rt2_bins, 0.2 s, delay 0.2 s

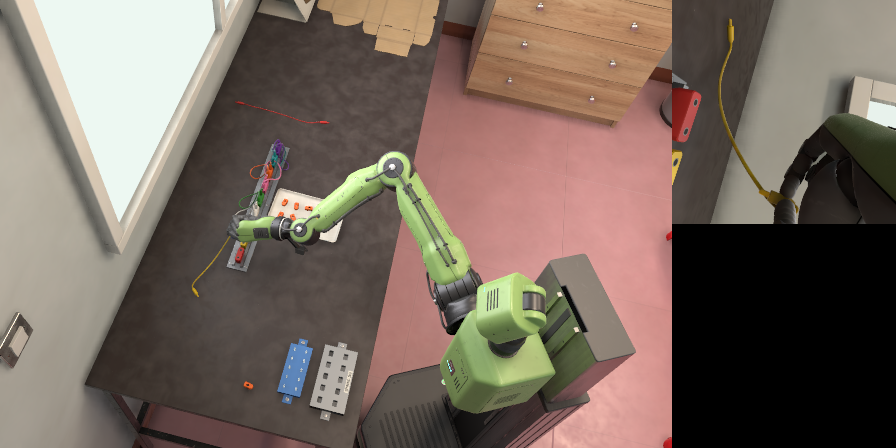R 546 -579 127, 33 -85 -41, 94 32 9, 0, tips 18 39 106, 19 56 108, 7 45 62, -11 43 56. Base. Camera 633 409 1669, -19 -50 -84, -97 25 7

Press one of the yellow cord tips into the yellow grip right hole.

0 125 127 113 124 129 120 255 128 128 128 128 128 128 128 128 128 128 128 128 128 128 128
